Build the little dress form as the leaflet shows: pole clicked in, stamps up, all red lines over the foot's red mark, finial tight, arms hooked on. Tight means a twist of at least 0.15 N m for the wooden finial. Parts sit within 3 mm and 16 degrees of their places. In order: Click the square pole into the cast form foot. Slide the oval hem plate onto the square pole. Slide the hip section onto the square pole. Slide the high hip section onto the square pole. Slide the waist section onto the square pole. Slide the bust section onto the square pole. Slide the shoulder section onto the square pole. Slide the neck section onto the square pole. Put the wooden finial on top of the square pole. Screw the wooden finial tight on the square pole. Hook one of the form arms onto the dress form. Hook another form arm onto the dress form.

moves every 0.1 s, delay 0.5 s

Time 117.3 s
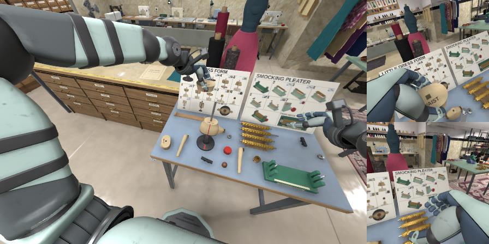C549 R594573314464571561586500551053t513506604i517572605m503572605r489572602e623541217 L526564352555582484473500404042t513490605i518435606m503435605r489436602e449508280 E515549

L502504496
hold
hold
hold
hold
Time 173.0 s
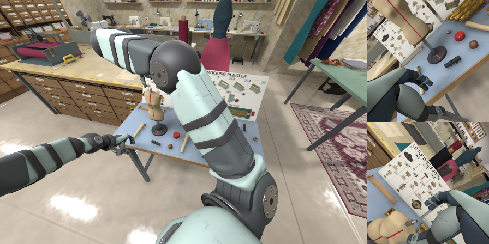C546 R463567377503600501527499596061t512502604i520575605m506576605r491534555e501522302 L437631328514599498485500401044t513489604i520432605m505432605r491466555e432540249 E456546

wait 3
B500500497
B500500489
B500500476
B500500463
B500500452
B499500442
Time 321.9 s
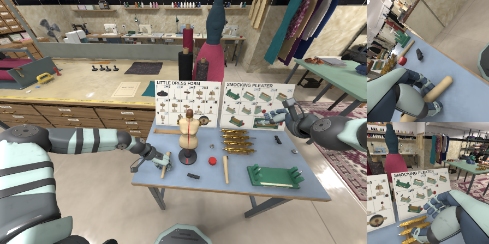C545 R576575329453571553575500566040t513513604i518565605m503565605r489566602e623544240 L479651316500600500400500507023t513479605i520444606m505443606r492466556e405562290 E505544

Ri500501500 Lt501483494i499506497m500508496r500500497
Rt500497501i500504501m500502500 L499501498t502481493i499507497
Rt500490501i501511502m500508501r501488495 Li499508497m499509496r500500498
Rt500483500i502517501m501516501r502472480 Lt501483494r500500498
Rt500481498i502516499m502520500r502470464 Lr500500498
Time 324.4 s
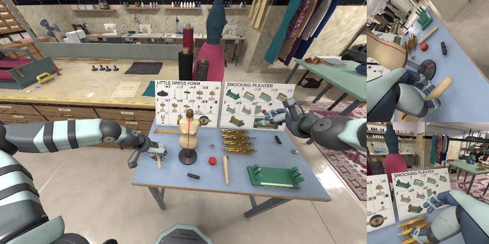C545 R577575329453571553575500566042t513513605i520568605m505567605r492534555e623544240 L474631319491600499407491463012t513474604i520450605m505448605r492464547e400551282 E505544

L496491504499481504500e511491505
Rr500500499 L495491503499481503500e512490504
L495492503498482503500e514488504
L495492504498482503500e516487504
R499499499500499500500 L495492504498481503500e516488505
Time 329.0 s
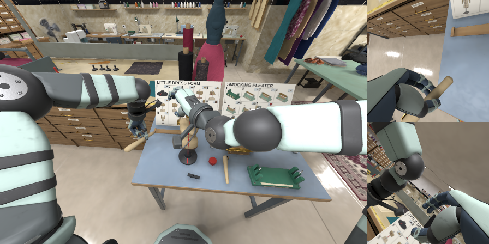C545 R494561328458569560470428562040t512513604i520565605m505566605r492534555e584519267 L459608332533586461578452460012t513474604i520450605m505448605r492464547e436525286 E505544

R485535481510486495500 L497497499498482497500
R488535483510486495500 L497497499499482497500
R492531485510486496500 L497497499499482496500
R494526487509487497500 L497498499499482496500e489502497
R497516491507489498500 L498498498499482496500
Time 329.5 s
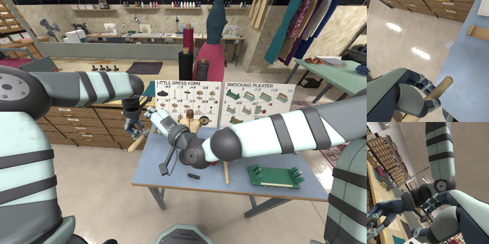C545 R477574319452563562448423538040t513513604i520565605m505566605r492534555e576527280 L457607333549582472584446491012t513474604i520450605m505448605r492464547e435526286 E505544

R499508494505492498500 L499498498500484497500
R500501497503496499500 L500499498500487498500
R500500499 L500499498500491498500
hold
hold
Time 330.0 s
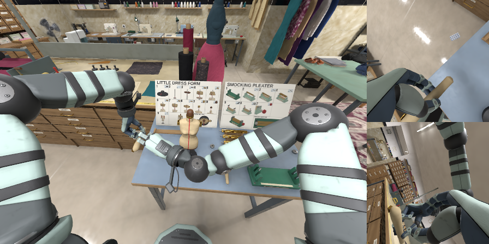C545 R470592310442557558435424508040t512513604i520565605m505566605r492534555e574549294 L456606334562578490578441522012t513474604i519450605m506449605r492464547e427528284 E505544

hold
hold
hold
R501499498 L502499498
R502500498
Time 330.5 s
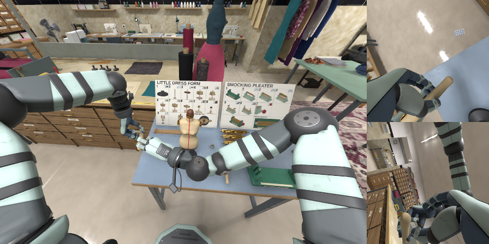C545 R470593310439555557434425502040t512513604i520565605m505566605r492534555e574550294 L456605334566575501570438535012t513474604i519450605m506449605r492464547e423529284 E505544

L502499498
R502500498
hold
hold
R495505505500499500500
R490510511500498499500
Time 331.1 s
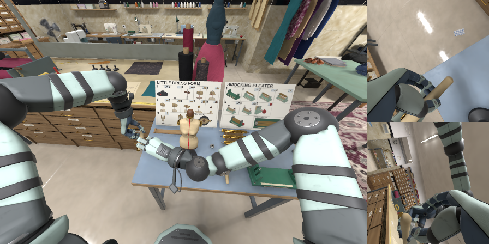C545 R470593310439555557434425502040t512513604i520565605m505566605r492534555e574550294 L456605334566575501571438535012t513474604i519450605m506449605r492464547e423529284 E505544

R487513513500498498500
R488512512500498498500e490509504
R490510510
R492508508
R494506505
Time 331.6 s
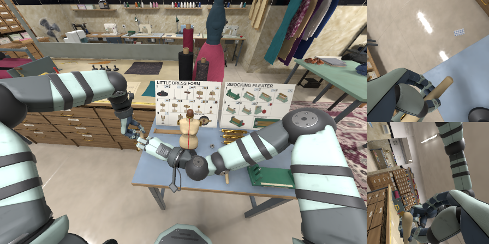C545 R469595311439556556434425502040t512513604i520565605m505566605r492534555e573550295 L456605334566576501571438535012t513474604i519450605m506449605r492464547e422529284 E505544

R495505503
hold
R500500500
hold
hold
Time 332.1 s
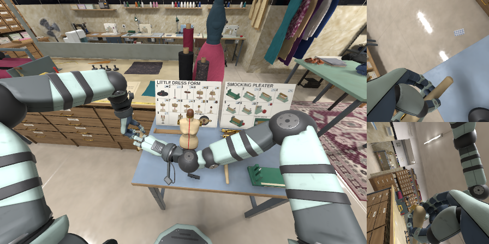C545 R463600317439557555432427500040t512513604i520565605m505566605r492534555e568554297 L456605334566575501571438535012t513474604i519450605m506449605r492464547e423529283 E505544

Rt500502500i500498500m500498500
Rt500505500i500494500m500495500
Rt500508500i500491500m500492500
Rt500510500i500490500m500490500
Rt500511500i500494500m500489500
Rt500503500i500494500m500495500 Lt500483494i500506498
Rt500499500i500498500m500500499
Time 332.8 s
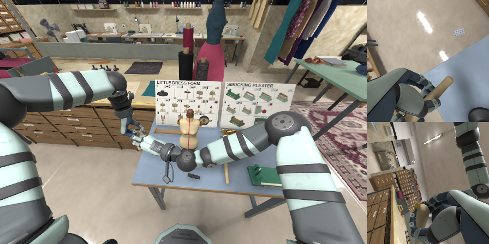C545 R462601318439557555432427500039t513513604i520565605m505566605r492534555e567555297 L456605334566575501571438535012t513474604i519450605m506449605r492464547e423529283 E505544

Rt501506498i499495498m500498498
Rt501515496i499493498m500495498r500500498
Rt501516495i499493497m500494498
Rt501512497i499494498m500496499r500500497
Rt501512497i498492498m500495499
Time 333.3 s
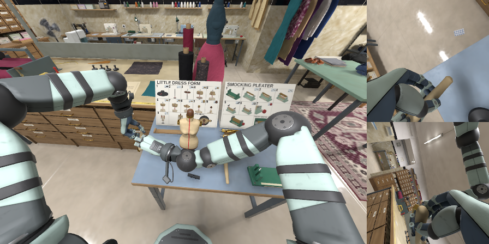C545 R462601318439557555432427500019t513522605i520554606m505554606r492534555e567555297 L456605334566575501571438535012t513474604i520450605m506449605r492464547e423529283 E505544

Rr500500498
Rt501512496i499491498m500494498r500500498
Rt501513496r500500498
Rr500500498
Rt501514496r500500498
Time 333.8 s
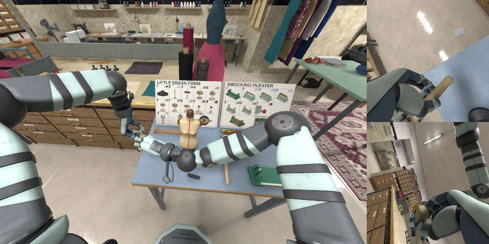C545 R462601318439557555432427500017t513524604i520554605m505553604r492534553e567555297 L456605334566575501571438535012t513474604i520450605m506449605r492464547e423529283 E505544

Rr500501498
Rt501515495i498491497
Rm499493497r500501499 Lt501487496i499504499m499508497
Rr500501499 Lt500496499i500502500m499503499
Rt502516495 Lt500501500i500499500m500499500
Ri498491497r500501499
Rt502517495 Lt500501500
Ri498490497 Li500499500m500499500
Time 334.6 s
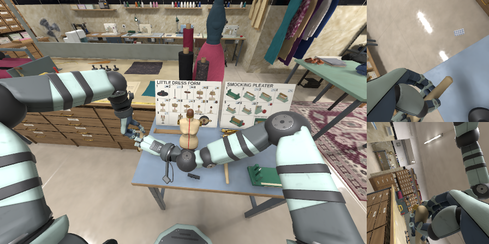C545 R462601318439557555432427500016t513524604i521554606m506553605r492535548e567555297 L456605334566575501570438535012t513474604i520450605m506449605r492464547e423529283 E505544

Ri499490497 Lt500503500i500497500m500497500
Lt500507500i500492500m500493500r500501502
Lt500509500i500490500m500491500r500502505
Lt500506500r500502505
Lm499496500r500501505
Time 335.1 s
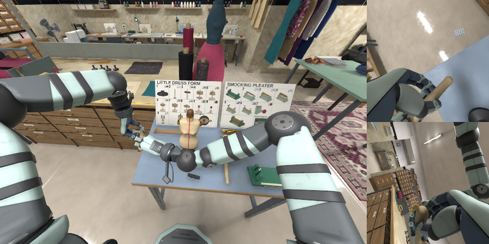C545 R462601318439557555432427500016t512524604i520554606m505553605r492536547e567555297 L456605334566575501571438535016t513476604i520448605m506447605r492464547e423529283 E505544

Lr500500504
Lr500500503
Lr500500502
hold
hold
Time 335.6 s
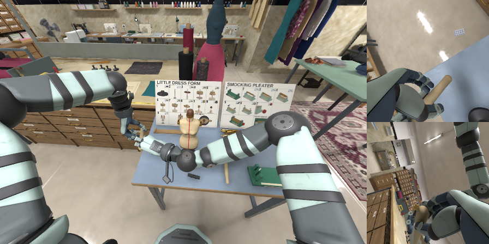C545 R462601318439557555432427500016t512524604i520554606m505553605r492536547e567555297 L456605334566575501571438535034t513484604i520438605m506437605r492466551e423529283 E505544

L495492499
L488485499
L484480499502502502500
R500498498 L484481500504504504500
R500490496496501500500 L493487506507508506500e514488495
R499479495492503500500 L503494512510511508500
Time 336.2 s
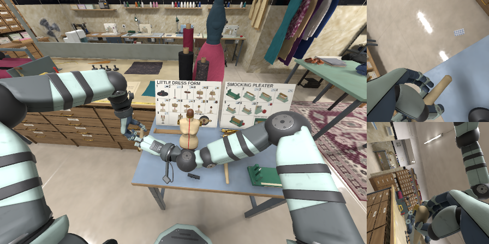C545 R462601318439557555432427500016t512524604i520554606m505553605r492536547e567555297 L456605334566575501571438535035t513485604i520437605m505437605r492466555e423529283 E505544

R498468493487504499500 L508494515512512508500
R499461491485504499500 L508490518513511507500
R503458489484506499500 L507486517513511506500
R508460489483507499500 L506485516514511506500
R514464491482508499500 L504484514515511506500
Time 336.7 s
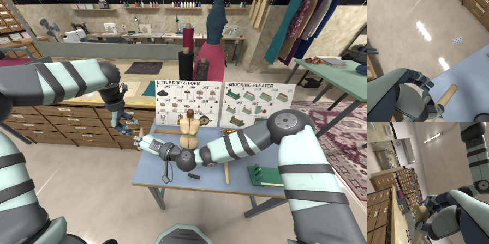C545 R461598317440560553432427506016t512524604i520554606m505553605r492536547e567550295 L450597337560580502578442521035t513485604i520437605m505437605r492466555e427523279 E505544

R520468492482508499500 L504483512515510505500
R526472492483509499500 L503484509515510505500
R530475493484509499500e524483473 L501484505515511505500
R534479494484509499500 L499485500515511504500
R537482495485510500500 L498485496516510504500
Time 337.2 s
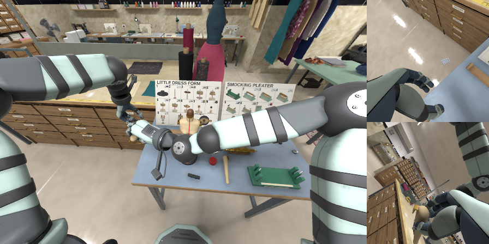C545 R463580313446573541432433530016t512525604i520554606m505553605r492536547e569530284 L452592346552585509586449494035t513485604i520437605m505437605r492466555e431520278 E505544

R540486496485510500500 L496486492516510503500
R541488496485510500500 L495487489515510503500
R542491498486511500500 L494488486515510503500
R542493499487512501500 L494489484515511503500e468510477
R542496501487512501500 L493490481515511503500e461518479
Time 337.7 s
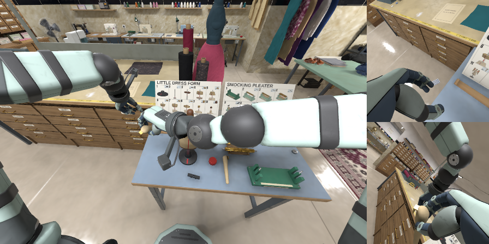C545 R478568310452584525438448559016t512525604i520554606m505553605r492536547e580519269 L452584350547585522585462465035t513485604i520437605m505437605r492466555e426516271 E505544

R541497502487512501500 L493491481515511503500e460524482
R540500505488513502500 L494492483514510502500e460532487
R538502506488514502500t503517495m500492497 L495494486513510502500e462537492
R535506509489514502500 L497496491510508501500e472533496
R533508512489515503500 L499498494508505501500e482523498
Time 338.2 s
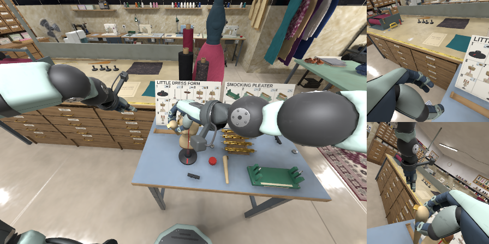C545 R499563309455588512453465581016t512525604i520554606m505553605r492536547e595519256 L449578345548580537578480441035t513485604i520437605m505437605r492466555e413517258 E505544

R529512516490515504500 L500499497504502501500
R525515519491515504500
R520520523492516504500
R514523527492516504500
R508526531494514504500
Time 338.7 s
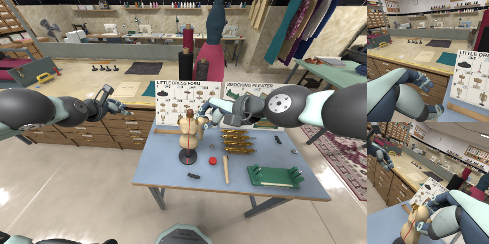C544 R519564313454588504476484596016t512525604i520554606m505553605r492536547e606523249 L447574338553572545567498426035t513485604i520437605m505437605r492466555e394533251 E505544

R504527531496511503500
R502525524498506502500
R500519514e498510518
R500511505e500507511
hold
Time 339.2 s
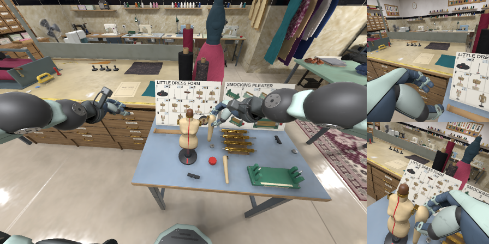C545 R529574325448585503505499600016t512525604i521554606m505553605r492536547e607526253 L447574338553571547566500425035t513485604i520437605m505437605r492466555e391535251 E505544

hold
hold
hold
hold
R501500500 L500500499
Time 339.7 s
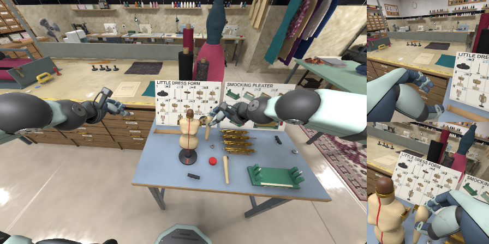C545 R530584334446584505512502599016t512525604i521554606m505553605r492536547e604530262 L447574338553571546566500425035t513485604i520437605m505437605r492466555e391536250 E505544

L500500499500501500500
R500499499
L500499499
R500499499
hold
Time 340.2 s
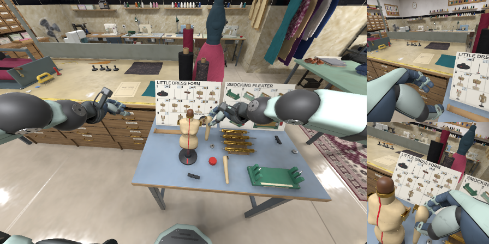C545 R530584335446584505512502599016t512525604i521554606m505553605r492536547e604530262 L447574338553571546566500425035t513485604i520437605m505437605r492466555e391536251 E505544

R498500498500502500500
R492500497500504499500
R490501497500504499500
R492504497
R496505498
R499503499499500500500
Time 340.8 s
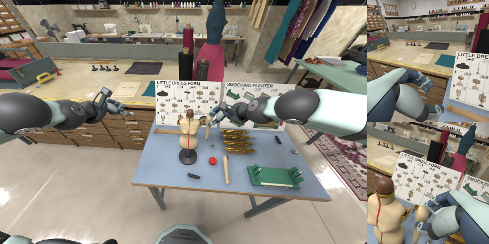C545 R530584335446584505512502599016t512525604i521554606m505553605r492536547e604530262 L446575338553571546566500425035t513485604i520437605m505437605r492466555e391536251 E505544

hold
Rt504516495i498489496m500491496
hold
R501500498
R501501498
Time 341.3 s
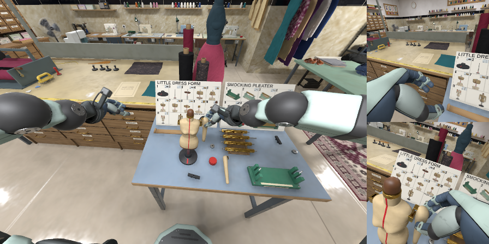C545 R526586334447585507517502599016t512525604i521554606m505553605r492536547e600528264 L446575338553571546566500425035t513485604i520437605m505437605r492466555e391536251 E505544

R501502499
R501503499
R501503499
R501502499
R500502499t501517494m499492496
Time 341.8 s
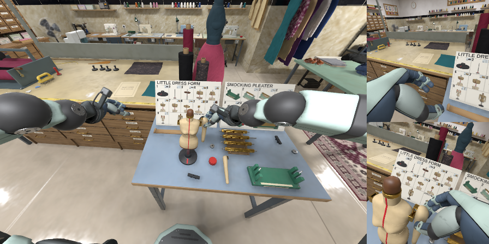C545 R526586334447585506517503599016t514524604i520553605m506552605r492536547e600528264 L446575338553571546566500425035t513485604i520437605m505437605r492466555e391536251 E505544

R500503498
R501503498
R501499499
hold
hold
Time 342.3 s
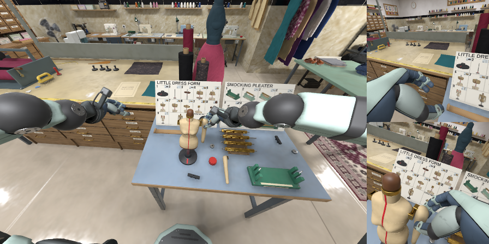C545 R526588334447585507517503599016t514524604i520553605m506552605r492536547e600528265 L446575338553571546566500425035t513485604i520437605m505437605r492466555e391536251 E505544

hold
hold
hold
Rt501514496i498491497m500493497
R501499498t501511497i498493498m500495497
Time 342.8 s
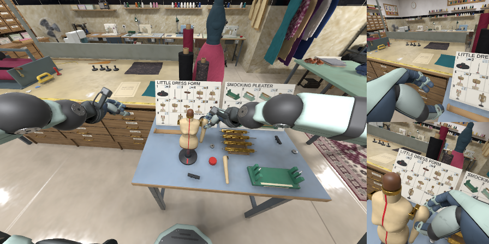C545 R526588334447585507517503599016t513524604i520553605m505552605r492536547e600528265 L446575338553571546566500425035t513485604i520437605m505437605r492466555e391536251 E505544

R501497498
R501496499501499498500
R500496499501499495500
R500497498500498494500
R499498498500498494500
R500500498500498496500
R501501499
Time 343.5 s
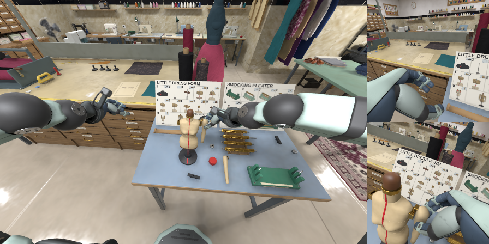C545 R526588334447585506517503599017t513524604i520554605m506552604r492536547e600528265 L446575338553571546566500425035t513485604i520437605m505437605r492466555e391536251 E505544

R501502499
R501502499
R501503499
R500503498
R500502498
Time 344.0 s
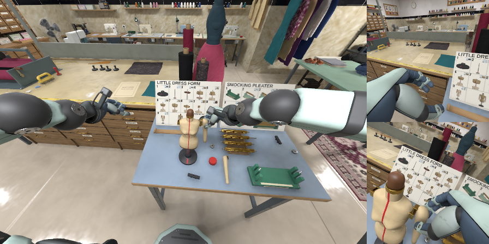C545 R526587334455589505514501599017t513524604i519554605m506552604r492536547e597525265 L446575338553571546566500425035t513485604i520437605m505437605r492466555e391536251 E505544

R500502499
R501502499
R501502499
R501502498
R501502498
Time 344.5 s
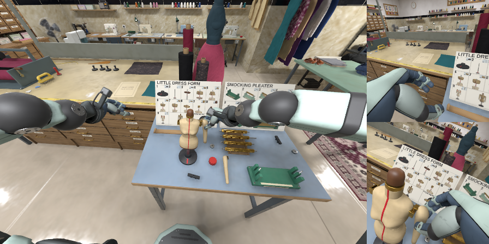C545 R526589334455589505513501599017t513524604i519554605m506552604r492536547e597526265 L446575338553571546566500425035t513485604i520437605m505437605r492466555e391536251 E505544

R501502499t500511497
R500503499
hold
R501499499t500512497m499494498
Rt500514496i499491498
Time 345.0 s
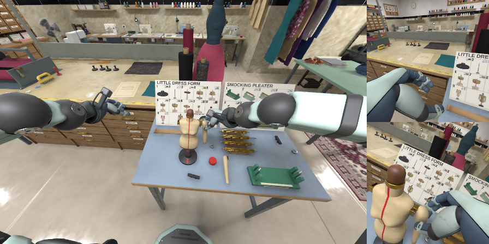C545 R526590334455589505513501599017t513524604i519554605m506552604r492536547e597526266 L446575338553571546566500425035t513485604i520437605m505437605r492466555e391536251 E505544

hold
hold
Rm500494497
hold
Ri499492497
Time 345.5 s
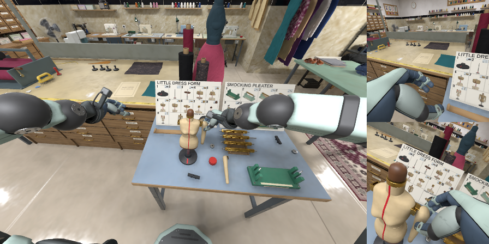C545 R526591334455589505513501599017t513524604i519554605m506552604r492536547e597526266 L446575338553571546566500425035t513485604i520437605m505437605r492466555e391536251 E505544

Rt500507499i500496499m500497499
Rt500499500i500501500m499500500
Rm500501500
hold
Rt500499500i500501500m500502500
Ri500502500m500502500
